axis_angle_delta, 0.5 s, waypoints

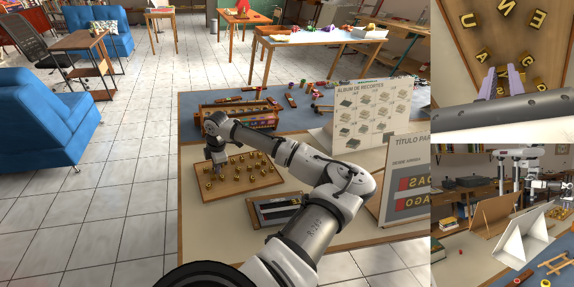R 712 -81 36, 1 0 -100, -99 -17 -1, 20. Base. Head -8 43. Camera 252 -12 608, 72 -10 -69, -14 -99 0

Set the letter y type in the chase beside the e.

position: -0.3 -0.3 3.7; rotation: 0.02 0.00 -1.00 2.0; gripper: 0.0
base: 0.0 0.0 0.0
